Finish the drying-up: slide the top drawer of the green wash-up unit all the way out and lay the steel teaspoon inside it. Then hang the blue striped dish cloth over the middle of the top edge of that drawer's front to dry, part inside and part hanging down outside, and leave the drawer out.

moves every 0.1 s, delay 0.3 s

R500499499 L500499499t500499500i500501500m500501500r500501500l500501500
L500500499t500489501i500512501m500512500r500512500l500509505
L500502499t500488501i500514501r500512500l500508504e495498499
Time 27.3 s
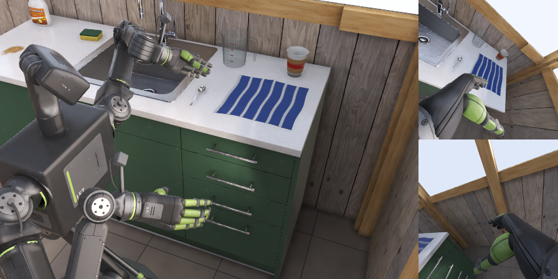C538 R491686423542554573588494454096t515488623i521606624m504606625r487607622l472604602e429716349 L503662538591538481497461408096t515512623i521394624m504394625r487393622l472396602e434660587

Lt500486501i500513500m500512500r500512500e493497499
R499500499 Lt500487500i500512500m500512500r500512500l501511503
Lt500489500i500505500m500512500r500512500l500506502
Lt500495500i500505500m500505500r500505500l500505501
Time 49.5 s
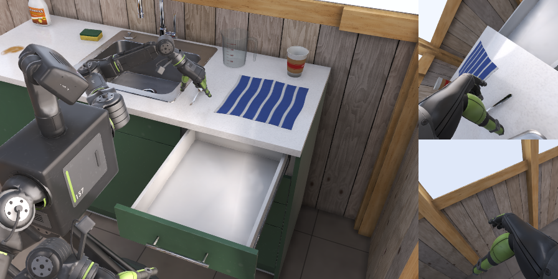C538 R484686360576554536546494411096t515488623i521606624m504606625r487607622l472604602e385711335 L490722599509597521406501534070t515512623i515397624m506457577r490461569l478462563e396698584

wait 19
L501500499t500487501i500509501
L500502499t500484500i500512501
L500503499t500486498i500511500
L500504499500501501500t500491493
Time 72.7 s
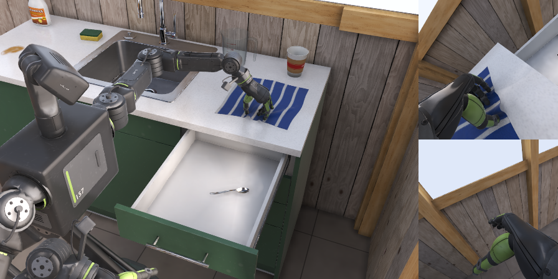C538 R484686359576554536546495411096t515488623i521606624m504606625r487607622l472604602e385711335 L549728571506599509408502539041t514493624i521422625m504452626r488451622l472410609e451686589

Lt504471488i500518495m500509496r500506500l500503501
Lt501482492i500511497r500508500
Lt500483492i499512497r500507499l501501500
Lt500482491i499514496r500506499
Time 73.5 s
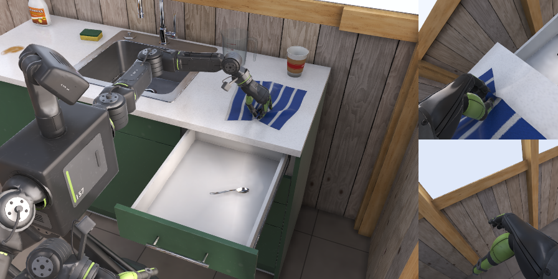C538 R484686359576554536546495411096t515488623i521606624m504606625r487607622l472604602e385711335 L549728571506599509408502539000t519456619i520442623m505457623r488453621l473413610e451686589

L497484494500500499500t501481490i500516494m501506496
L493475488499500497500t499489495i499512496m501503498
L489468482498500495500t498497499i499508497m500501500
L486463476498500493500t497499500i499507498m499500500l500499500
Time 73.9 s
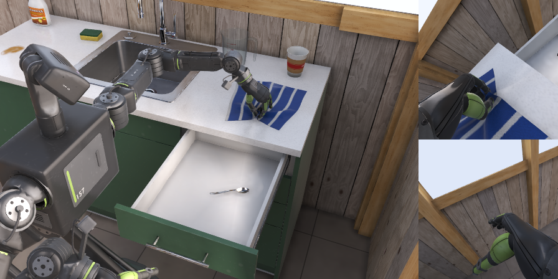C538 R484686360576554536546495411096t515488623i521606624m504606625r487607622l472604602e385711335 L549726571506599509408502539000t519455619i521441624m504459622r488453621l473414610e451686589

L484462475498500493500t497499500m499501499
L485464476497500494500
L488472481497500495500
L492481486498500496500
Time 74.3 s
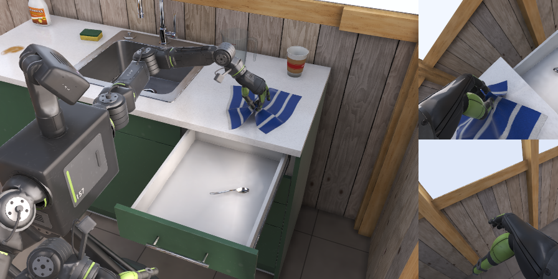C538 R484686360576554536546495411096t515488623i521606624m504606625r487607622l472604602e385711335 L544712562514599507409511539000t519456619i521441624m504458623r488453621l472414610e447686590

L496490492
L499496497
hold
hold
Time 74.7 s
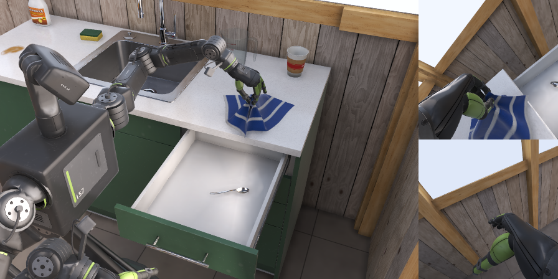C538 R484686360576554536546495411096t515488623i521606624m504606625r487607622l472604602e385711335 L540702555521598503410519538000t519456619i520441624m505458623r488453621l472413610e444686591

hold
hold
hold
hold
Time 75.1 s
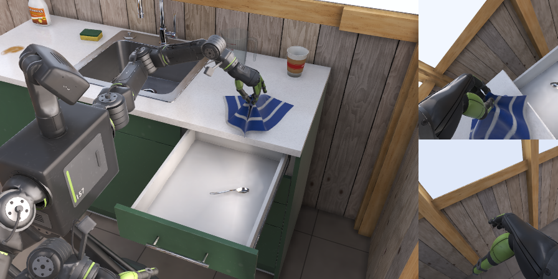C538 R484686360576554536546495411096t515488623i521606624m504606625r487607622l472604602e385711335 L540702555521598503410518538000t519456619i520441624m505458623r488453621l472413610e444686591

L496496492
L491492483501500501500
L484488472501500503500
L478486462502499504500
L474485456502499504500t498496498i500508497m500501499
L473485455502499504500t498492497i500510496m500502499
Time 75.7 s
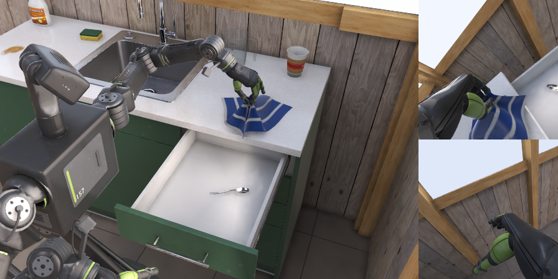C538 R484686360576554536546495411096t515488623i521606624m504606625r487607622l472604602e385711335 L537699550520598504409517538000t519456619i520441624m505458623r488453621l472413610e445686591

L473485455502499505500t499489495i500512495m500504498
L473485455502499505500t499485493i499514495
L473485455501499505500t500482490i499516493m501504497
L474486455501499505500t501479488i499518492m501505497l500501500e543488475
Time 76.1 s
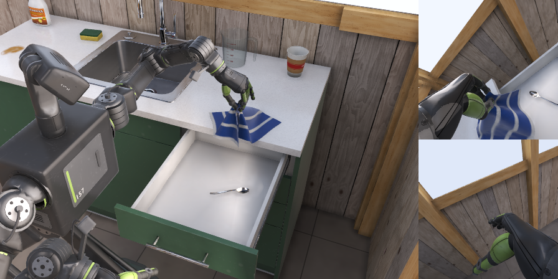C538 R484686360576554536546495411096t515488623i521606624m504606625r487607622l472604602e385711335 L526693531514599507408511537000t519455619i521441624m504458623r488453621l472413610e453685588

L476490455500499504500t501479488
L477493455499500503500
L479499455497500503500i500519492
L481502456496500503500l500501500
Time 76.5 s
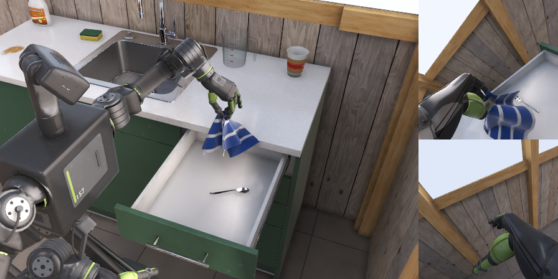C538 R484686359576554536546495411096t515488623i521606624m504606625r487607622l472604602e385711335 L513687509507599508407503536000t519455619i520441624m505459623r488453621l472414610e475680577

L482504458495500502500t501479488
L483506459495500502500t500481490i500517493m500505497e522489471
L485511464496500502500t499488494i500513495m500503498
L487516469496500502500t498496498i500509497m500501499l500499500e513495481
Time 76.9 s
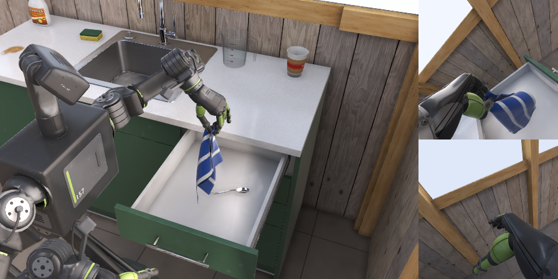C538 R484686359576554536546495411096t515488623i521606624m504606625r487607622l472604602e385711335 L506687491503600504407501536000t519455619i520441624m505459623r488453621l472415610e486676567

L489521474t497498500i500508498e509494485
L490522478497500501500t498496499i500509497
L490523479497500501500t498498499i500508497m500499500l500499500
L490524479497501501500
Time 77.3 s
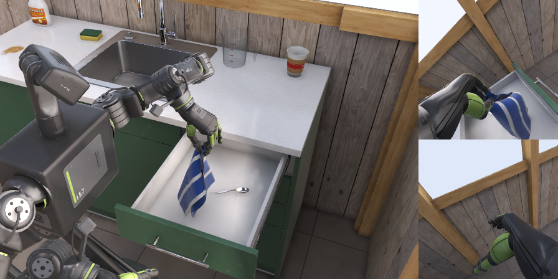C538 R484686359576554536546495411096t515488623i521606624m504606625r487607622l472604602e385711335 L499695474500600498407501536000t519455619i520441625m505459623r488453621l472415610e495671553

L490522477
L489519476498500501500
L489513474
L488508473499500500500
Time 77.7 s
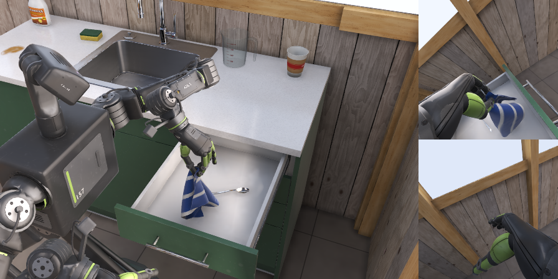C538 R484686359576554536546495411096t515488623i521606624m504606625r487607622l472604602e385711335 L495705463499600495407501536000t519456620i521441625m505458622r488453621l472413610e501674544

L488505472e508491464
L487504472e503481465
L488504472e501483464
L488506473
